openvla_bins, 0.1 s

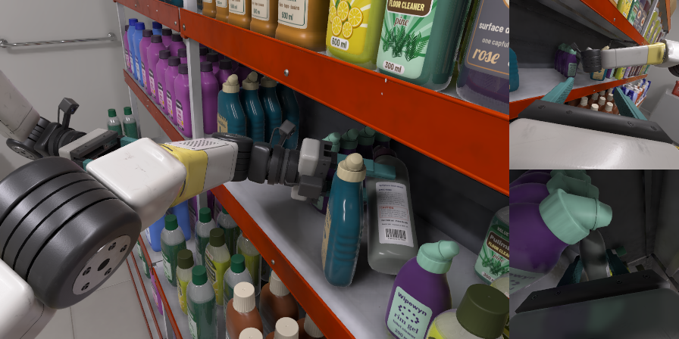R 213 26 645, 98 19 -5, 9 -67 -74, 52. L -203 -12 706, 94 20 -27, -33 44 -83, 90. Camera 431, 2 -88 -48

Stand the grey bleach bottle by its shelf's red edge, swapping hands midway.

127 124 127 140 127 122 98 128 128 128 128 128 128 209
